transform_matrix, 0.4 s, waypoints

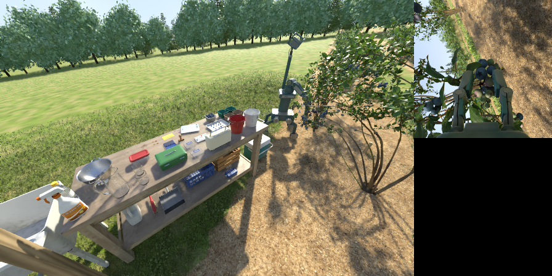R 331 -425 398, -1 -95 -32, 14 31 -94, 25. Base. Camera -486 -2786 1751, -31 75 -58, 94 32 -9
matrix: -0.989 0.145 -0.014 0.331 0.059 0.312 -0.948 -0.425 -0.133 -0.939 -0.317 0.398; gripper: 0.025
base: 0.000 0.000 0.000

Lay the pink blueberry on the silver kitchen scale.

matrix: -0.993 0.112 -0.034 0.332 0.068 0.318 -0.946 -0.422 -0.095 -0.942 -0.323 0.396; gripper: 0.022
